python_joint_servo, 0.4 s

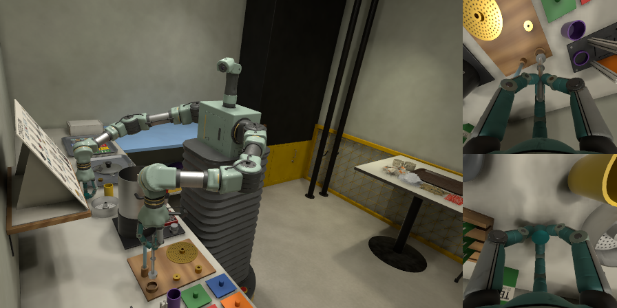R joints 73 36 -94 54 -117 84 94, 600 -346 792, -1 1 -100, 16 99 0, 22, tips 0 -19 145, 17 10 147, -16 10 146. L joints 84 47 -85 78 -129 109 87, 570 345 953, 0 0 -100, -2 100 0, 4, tips 0 11 146, 8 -5 146, -9 -5 146. Torso joints 398. Base. Camera 909 1035 1573, -63 -69 -35, -77 63 12
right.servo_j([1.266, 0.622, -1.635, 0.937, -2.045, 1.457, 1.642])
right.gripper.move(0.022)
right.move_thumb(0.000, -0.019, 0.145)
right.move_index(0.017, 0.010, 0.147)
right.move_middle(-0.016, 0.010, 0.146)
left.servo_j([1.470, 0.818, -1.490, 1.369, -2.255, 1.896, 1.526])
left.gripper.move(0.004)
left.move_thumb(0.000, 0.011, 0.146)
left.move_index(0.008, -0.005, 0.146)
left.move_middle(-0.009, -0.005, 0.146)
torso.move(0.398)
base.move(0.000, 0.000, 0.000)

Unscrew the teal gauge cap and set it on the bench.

right.servo_j([1.238, 0.603, -1.630, 0.901, -2.045, 1.425, 1.643])
right.gripper.move(0.008)
right.move_thumb(0.000, -0.006, 0.139)
right.move_index(-0.005, -0.002, 0.134)
right.move_middle(0.004, 0.001, 0.135)
left.servo_j([1.470, 0.818, -1.490, 1.368, -2.255, 1.897, 1.525])
left.gripper.move(0.000)
left.move_thumb(-0.002, -0.001, 0.139)
left.move_index(-0.005, 0.002, 0.138)
left.move_middle(0.007, 0.005, 0.135)
